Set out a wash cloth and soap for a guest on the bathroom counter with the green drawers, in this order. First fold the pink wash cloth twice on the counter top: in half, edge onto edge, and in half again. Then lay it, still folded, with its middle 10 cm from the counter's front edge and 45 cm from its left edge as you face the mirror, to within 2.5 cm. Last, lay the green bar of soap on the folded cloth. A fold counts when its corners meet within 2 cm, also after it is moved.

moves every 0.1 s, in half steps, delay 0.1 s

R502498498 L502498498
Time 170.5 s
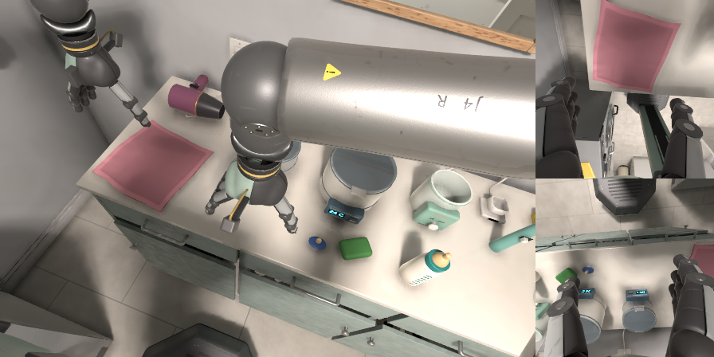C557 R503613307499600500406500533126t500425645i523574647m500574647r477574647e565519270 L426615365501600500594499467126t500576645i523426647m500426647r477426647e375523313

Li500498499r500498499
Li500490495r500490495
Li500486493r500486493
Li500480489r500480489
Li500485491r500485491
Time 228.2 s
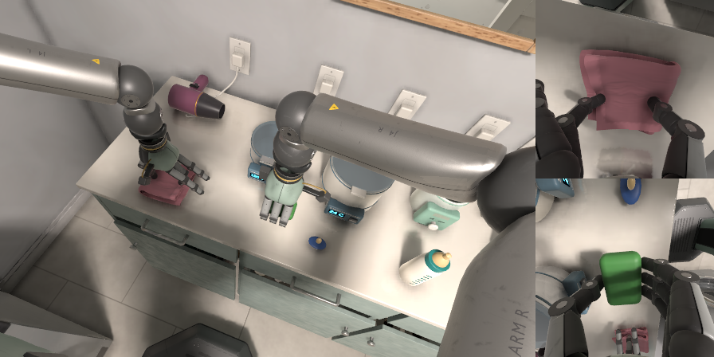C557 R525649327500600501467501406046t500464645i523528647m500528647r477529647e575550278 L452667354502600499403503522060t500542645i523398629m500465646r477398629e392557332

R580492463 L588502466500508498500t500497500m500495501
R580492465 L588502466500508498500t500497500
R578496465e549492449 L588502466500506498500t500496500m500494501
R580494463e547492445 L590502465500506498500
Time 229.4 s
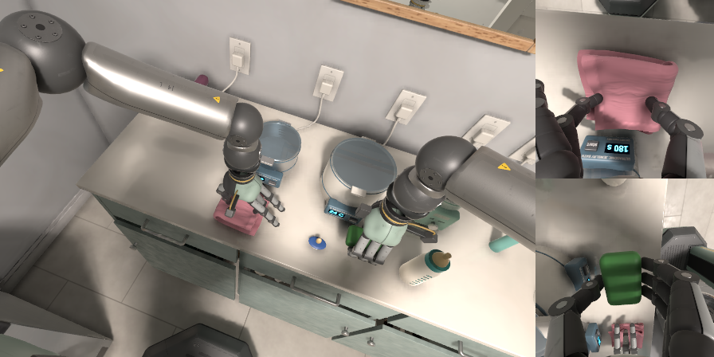C557 R569647309500600500467500406046t500464645i523528647m500528647r477529647e600549248 L499667337502600499406503533060t500539645i523398629m500461647r477398629e432561333

L500484498
L504468497499500496500
R498496498 L514454498496500488500t500500499m500499500
L524448501493500481500t500501500m500502500
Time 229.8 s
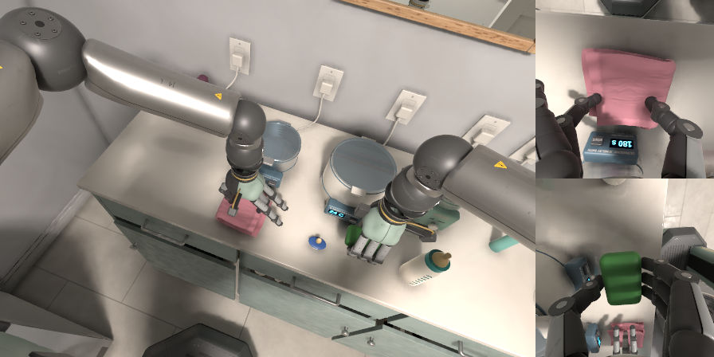C557 R569647309500600500467500406046t500464645i523528647m500528647r477529647e600548248 L501662337505600498406505533062t500538645i523398629m500459647r477398629e430558333

L535444501490500475500m500503500e466486505
L537446503490500473500e468486502
L524464501494500483500t500501500e478498503
Le496502501
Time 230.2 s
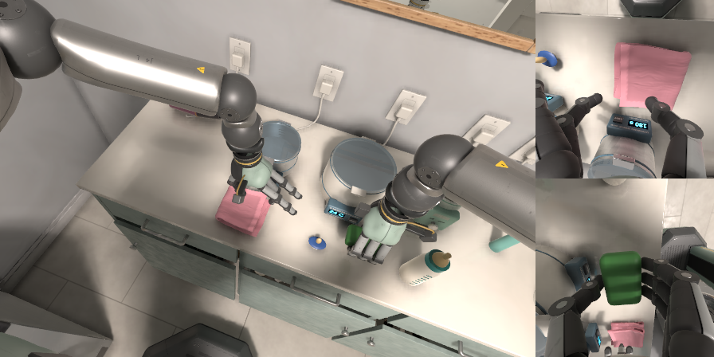C557 R568647309500600500467500406046t500464645i523528647m500528647r477529647e600548248 L509651338522597492408523532060t500539645i523398629m500461647r477398629e423556334

L500498498
hold
hold
hold
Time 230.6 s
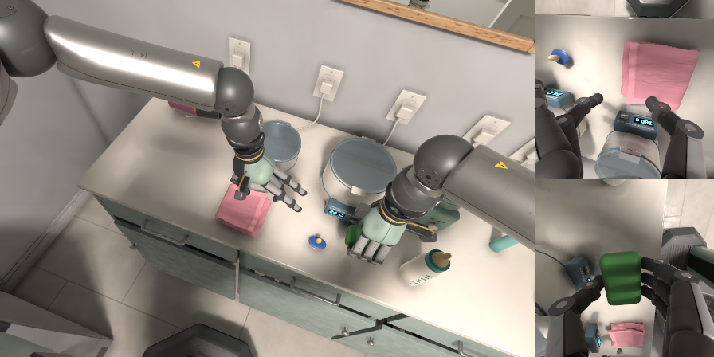C557 R568647309500600500467500406046t500464645i523528647m500528647r477529647e600549248 L509650337523597492408524532061t500539645i523398629m500461647r477398629e423556334

R496498499
R494498499 L496500499
hold
L496500499
R498496498
hold
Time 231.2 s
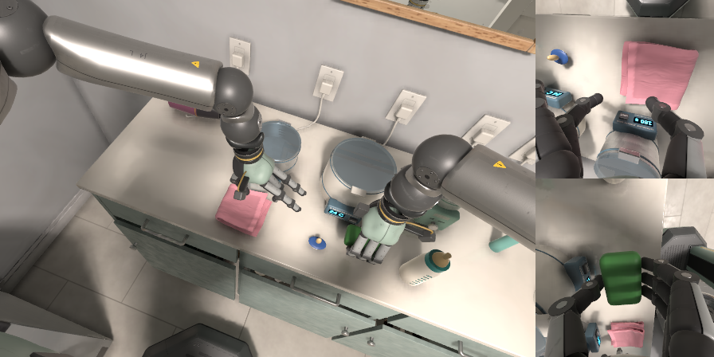C557 R568647309500600500467500406046t500464645i523528647m500528647r477529647e600549248 L509650337523597492408524532061t500539645i523398629m500461647r477398629e423556334

L511510505
L533530518
L544544524
L537544519502502500500
